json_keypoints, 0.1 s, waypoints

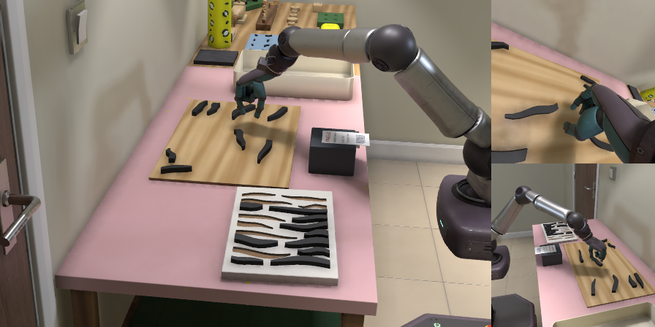R 637 -241 69, 0 1 -100, 90 -43 -1, 16, tips 15 25 124, 15 69 126, 6 43 74, -10 41 66, -21 39 59. Base. Camera 428 1575 774, 11 -90 -42, -99 -13 2
{"arm": {"points": [637.7, -242.2, 189.5, 621.0, -233.7, 69.6, 653.5, -249.2, 69.4], "thumb": [15.0, 25.1, 124.4], "index": [14.9, 68.8, 125.7], "middle": [5.6, 43.5, 73.8], "ring": [-9.8, 40.7, 65.9], "little": [-21.1, 39.4, 59.2]}, "base": [0.0, 0.0, 0.000]}

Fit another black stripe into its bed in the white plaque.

{"arm": {"points": [677.4, -354.3, 176.5, 661.7, -344.0, 56.6, 692.3, -363.1, 56.4], "thumb": [15.1, 24.7, 124.4], "index": [15.2, 67.9, 125.5], "middle": [6.5, 44.1, 73.6], "ring": [-10.0, 40.4, 66.4], "little": [-21.8, 39.5, 59.5]}}
